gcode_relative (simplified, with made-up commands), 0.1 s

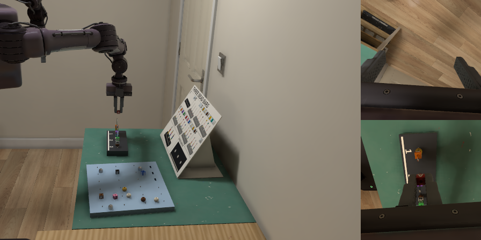R 559 -34 155, 0 0 -100, 91 -42 0, 13. L 351 375 319, 0 0 -100, 0 100 0, 110. Base. Camera -267 -1477 764, 59 72 -36, 79 -61 8

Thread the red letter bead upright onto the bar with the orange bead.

T1 G91 G1 X0.7 Y5.1 Z-4.9 A0.0 B0.0 C0.0 S0.2
